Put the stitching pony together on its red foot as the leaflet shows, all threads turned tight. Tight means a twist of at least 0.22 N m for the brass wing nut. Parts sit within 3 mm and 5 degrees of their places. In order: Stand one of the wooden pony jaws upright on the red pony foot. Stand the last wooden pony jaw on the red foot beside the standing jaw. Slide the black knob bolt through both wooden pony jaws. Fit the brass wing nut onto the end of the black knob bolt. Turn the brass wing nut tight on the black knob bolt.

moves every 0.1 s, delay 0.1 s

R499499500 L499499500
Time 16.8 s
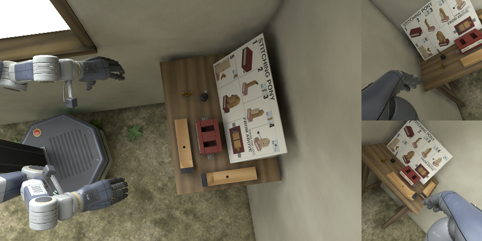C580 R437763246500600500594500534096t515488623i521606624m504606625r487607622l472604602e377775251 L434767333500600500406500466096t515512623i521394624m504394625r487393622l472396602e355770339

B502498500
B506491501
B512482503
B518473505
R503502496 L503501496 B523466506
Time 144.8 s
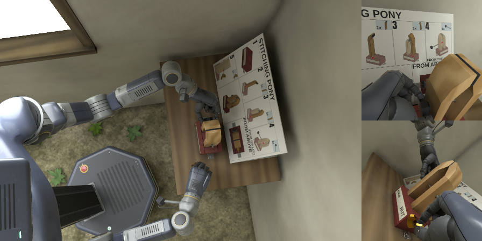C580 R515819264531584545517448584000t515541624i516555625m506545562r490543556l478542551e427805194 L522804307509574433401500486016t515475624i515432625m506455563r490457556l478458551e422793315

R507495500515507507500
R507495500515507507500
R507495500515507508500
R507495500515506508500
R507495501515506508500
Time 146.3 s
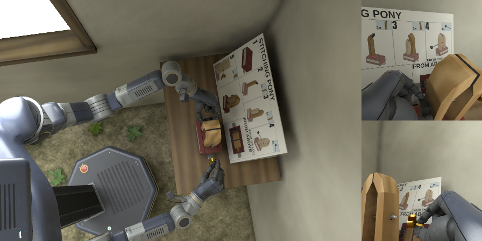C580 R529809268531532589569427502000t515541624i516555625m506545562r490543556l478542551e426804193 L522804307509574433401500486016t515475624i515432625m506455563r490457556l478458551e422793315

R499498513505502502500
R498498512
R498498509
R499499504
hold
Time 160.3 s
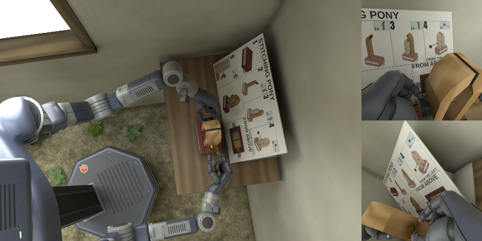C580 R527805273466496594592517535010t515529624i515565625m507543574r490541566l479539559e444804202 L522804307508576436401500488016t515475624i515432625m506455563r490457556l478458551e423793316

R498498502508500450500
R497498507505500465500 Lt500482495i504520493
R497498513502501486500
R497500513498500511500
R497501507494500534500
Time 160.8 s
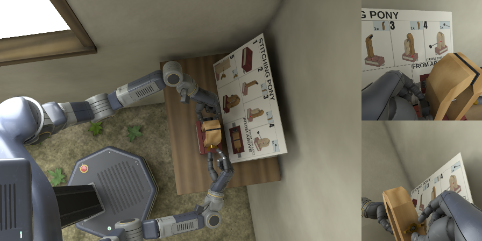C580 R527805276470511595576443531010t515529624i515565625m507543574r490541566l479539559e450803206 L523804307508576436401500488016t515475624i516433625m506455563r490457556l478458551e423793316

R498501502493500545500
R499501500493500547500
R499501500493500546500
R499501500493500546500
R499501500492500547500
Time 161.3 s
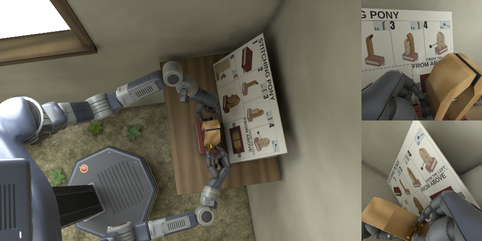C580 R526806278466496594593517534011t514528625i515565625m507543574r490541566l479539559e444804202 L522804307508576436401500487016t515475624i516433625m506455563r490457556l478458551e423793316

R499500499492500549500
R498500499492500551500t502501500
R498499500492500553500
R498499500492499555500t503501500i499499501
R498499499491499556500
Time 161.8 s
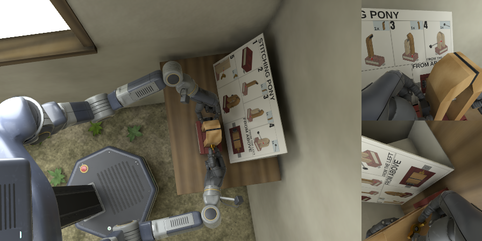C580 R526806278476482595547584528011t513529624i515565625m507543574r490541566l479539559e450803204 L522804307508576436401500487016t515475624i516433625m506455563r490457556l478458551e423793316

R497499499491499556500t504501500
R497498500491500556500
R497497500492500556500i500499499
R498497500492499556500
R498497500492499556500
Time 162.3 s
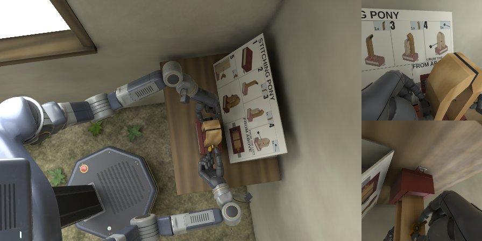C580 R526806278500483599439578513010t515529624i515565626m507543574r490541566l479539559e466797210 L522804307508576436401500487017t516476624i516433625m506455563r490457556l478458551e423793316

R499497500494499543500
R499498500497500521500
R498498500500500506500i500501500
R498499500t503500499 Lt500481495i502519494
hold
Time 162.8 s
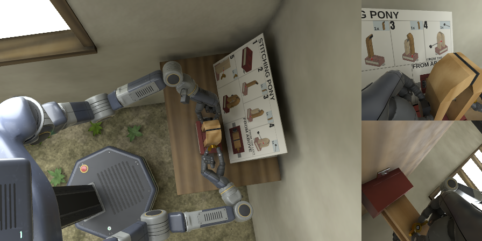C580 R526806278506494600405530508010t515529625i515564625m507543574r490541566l479539559e474791214 L522804307508576436401500487017t516476624i516433625m506455563r490457556l478458551e423793316

hold
R501501493504500477500
R502502488508500453500
R502501488510500445500t501501501
R502500490510500445500t498500501
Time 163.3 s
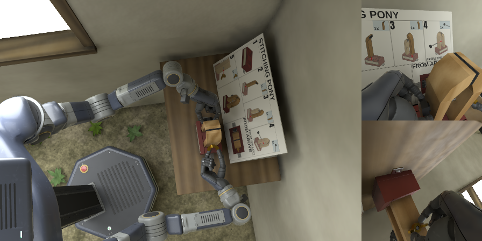C580 R527806276502487599421561510010t517529624i515565625m507543574r490541566l479539559e470794211 L522804307508576436401500488017t515476624i515433625m506455563r490457556l478458551e423793316

R502500495509500445500
R501500499509501445500t498500500
R501499500510501445500
R501498500509500445500
R500498500509500446500
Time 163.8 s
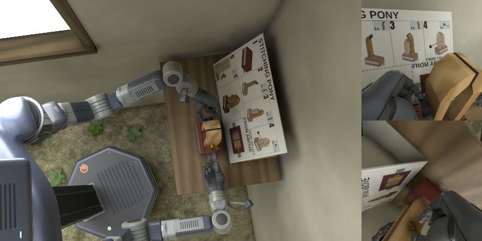C580 R527806273485478596503597523010t516529624i515565625m507543574r490541566l479539559e455802205 L522804307508576436401500488017t515476624i515433625m506455563r490457556l478458551e423793316

R500498500510501446500
R501498499509501448500
R500498499508501451500
R499498500508501452500
R499498500508501452500
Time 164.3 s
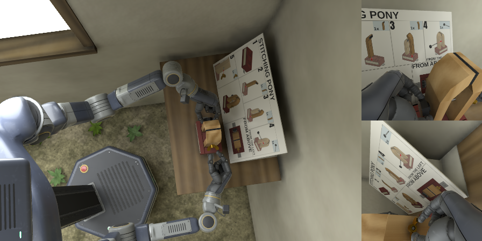C580 R527806273466491594587536535010t515529624i515565625m507543574r490541566l479539559e444804202 L522804307508576436401500488017t515476624i515433625m506455563r490457556l478458551e423793316

R499498500508501451500
R498498501508500450500
R498498504508501456500
R497498510505501475500
R496499514500500498500
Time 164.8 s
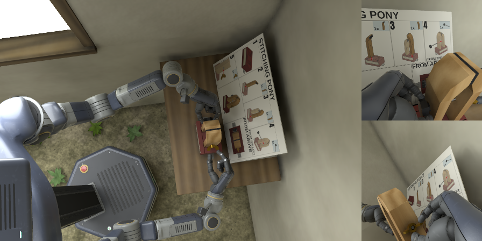C580 R527806274468509594581450532010t515529624i515565625m507543574r490541566l479539559e449803205 L522804307508576436401500488017t515476624i515433625m506455563r490457556l478458551e423793316

R497500510495499523500
R498501504493499541500
R499501500492500546500
R499501500492500546500
R499501500492500546500
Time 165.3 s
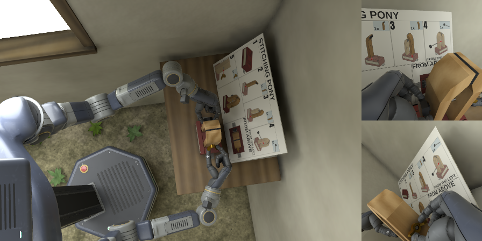C580 R527806279465502594592484535010t515529624i515565625m507543574r490541566l479539559e445804203 L522804307508576436401500488017t515476624i515433625m506455563r490457556l478458551e423793316

R499501500493500546500
R499501500493500548500
R498500499492499551500
R498500499491499554500
R498501500490499555500
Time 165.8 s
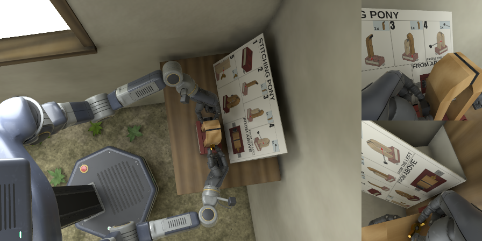C580 R526806279472483595561573531011t514528624i515565625m507543574r490541566l479539559e447804203 L522804307508576436401500488017t515476624i515433625m506455563r490457556l478458551e423793316

R497500500490499555500t502501500i499500500
R497499500491499556500
R497498499491499556500
R497497499491499555500
R498497500491499555500t503501500
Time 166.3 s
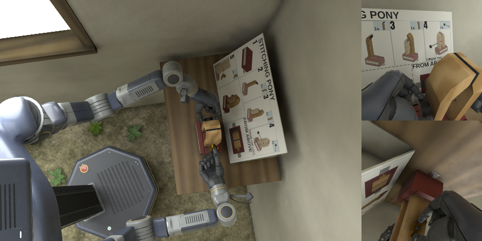C580 R526806279491479597474595518011t514528624i515565625m507543574r490541566l479539559e463798209 L522804307508576436401500487017t516476624i515433625m506455563r490457556l478458551e423793316

R498497500492499556500
R498497500492500550500
R498498500495500529500t503501500
R499499500499500510500
hold
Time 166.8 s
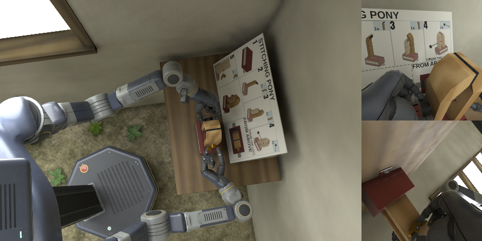C580 R526806279505492600406533508011t515529624i515565625m507543574r490541566l479539559e474791213 L522804307508576436401500487017t516476624i515433625m506455563r490457556l478458551e423793316

Rt503501500
R499500498501500494500
R501501493504499474500
R503501489507499454500
R503500489509500446500
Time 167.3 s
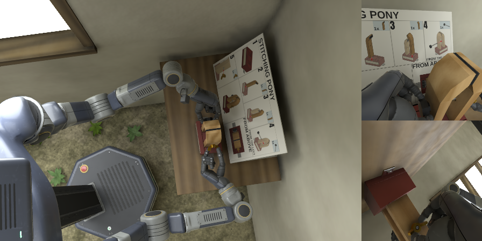C580 R526806278505491599408538508010t516529624i515565625m507543574r490541566l479539559e473792212 L522804307508576436401500488017t516476624i515433625m506455563r490457556l478458551e423793316

R502500491510500445500t498500500
R501500495510500444500
R501499499510500444500t498499500
R501499501510500445500
R501499500510501445500
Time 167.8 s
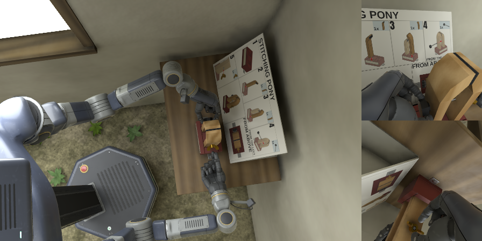C580 R527806274485479597496598521010t516529624i515565625m507543574r490541566l479539559e459800206 L522804307508576436401500488017t515476624i515433625m506455563r490457556l478458551e423793316

R501498499510501445500
R500498500510500446500
R500498500510500448500
R500498499509501451500
R500498499508501452500
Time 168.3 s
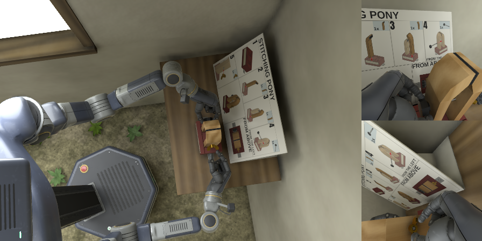C580 R528806274467489594580549535011t515528624i515565625m507543574r490541566l479539559e446804202 L522804307508576436401500488017t515476624i515433625m506455563r490457556l478458551e423793316

R499498500508500452500
R498498500509500451500
R498498501509501450500
R498498504508501457500
R497498511504500477500
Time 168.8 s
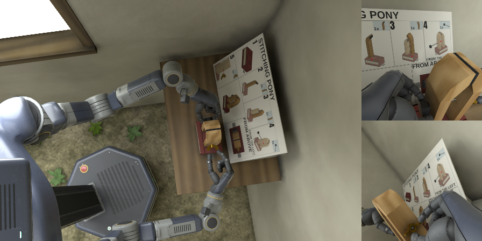C580 R527806274466508594585461534011t515528624i515565625m507543574r490541566l479539559e449803204 L522804307508576436401500488017t515476624i515433625m506455563r490457556l478458551e423793316

R496499514500500501500
R497500510495500525500
R498501504492500542500
R499501500492500547500
R499501499492500546500
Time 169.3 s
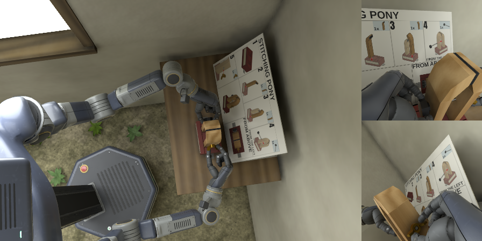C580 R527806279465505593590476535011t515528624i515565625m507543574r490541566l479539559e447804204 L522804307508576436401500488017t515476624i515433625m506455563r490457556l478458551e423793316

R499501499492500546500t501501500
R499501500492500546500i500499500
R499501500492500548500 Lt501480495i503518495
R498500500491499551500
R498500499490499554500
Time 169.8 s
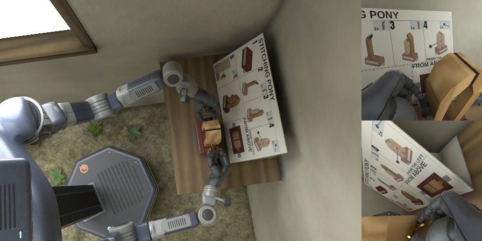C580 R527806279469487594574559533011t514528625i515565626m507543574r490541566l479539559e446804203 L522804307508576436401500488017t515476624i515433625m506455563r490457556l478458551e423793316

R498500499490500556500t502502500
R497500500490500556500
R497499500490499556500
R497498500491499556500t502502499i500500499
R497498499491499556500
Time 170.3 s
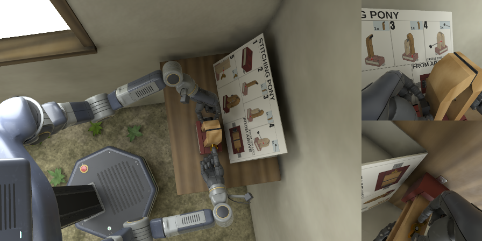C580 R526806279488479597483597518011t514529625i515565626m507543574r490541566l479539559e460800208 L522804307508576436401500487016t516475624i515432625m506455563r490457556l478458551e423793316

R498497499491499556500
R498497500491499556500t503501500
R498497500492500549500
R498498500495500527500
R499499500499499508500i500500501
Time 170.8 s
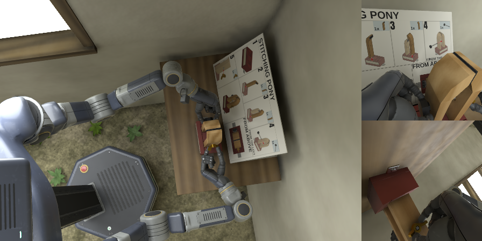C580 R526806279504492600407537507010t514529624i515565625m507543574r490541566l479539559e474791213 L522804307508576436401500487016t516475624i515432625m506455563r490457556l478458551e423793316

hold
hold
R501501494505501477500t503500500
R502502488509502453500 Lt499481495
R501501487510501445500e477517483
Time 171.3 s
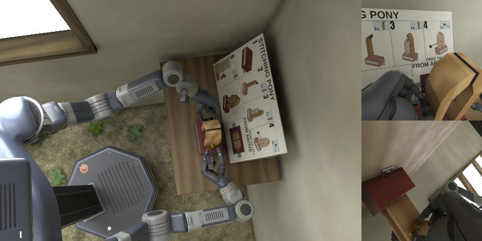C580 R526806279504492600406535506010t515529624i515565626m507543574r490541566l479539559e474792213 L522804307508576436401500488016t516475624i515432625m506455563r490457556l478458551e423793316

R502499491509500445500t499500500
R502499495509500445500t498499500
R501500499510501445500
R501500500510501445500
R501498500510500444500t499500500
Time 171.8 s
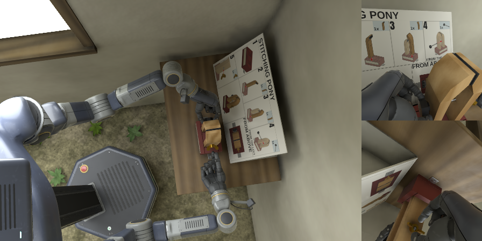C580 R527806274486479597493598521010t516529624i515565626m507543574r490541566l479539559e458800205 L522804307508576436401500488016t514475624i515432625m506455563r490457556l478458551e423793316

R501498500509500444500
R500498500509501445500
R500498500509501448500
R500498500509500451500
R500498500509500452500
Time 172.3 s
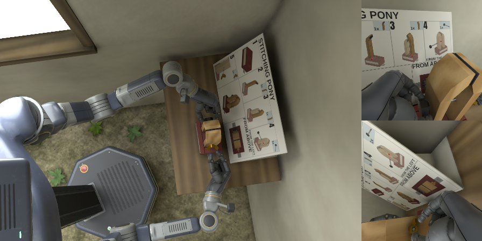C580 R527806274468489594580551533010t515529624i515565626m507543574r490541566l479539559e445804202 L522804307508576436401500488016t514475624i515432625m506455563r490457556l478458551e423793316

R499498499508501452500
R498498500508501451500
R498498501509500450500 Lt502481495
R498497504508501455500
R497498510504501474500
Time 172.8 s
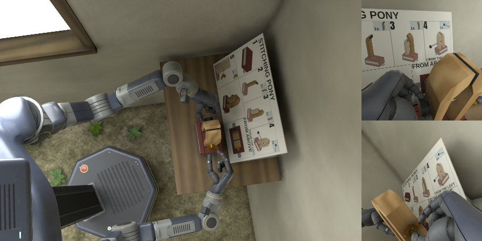C580 R527806274465505594589471535010t515529624i515565626m507543574r490541566l479539559e448803204 L522804307508576436401500488016t514475624i515432625m506455563r490457556l478458551e423793316

R496499514500500498500
R497500510496500524500
R498501504493499541500
R499501501492500546500
R500501500492500547500
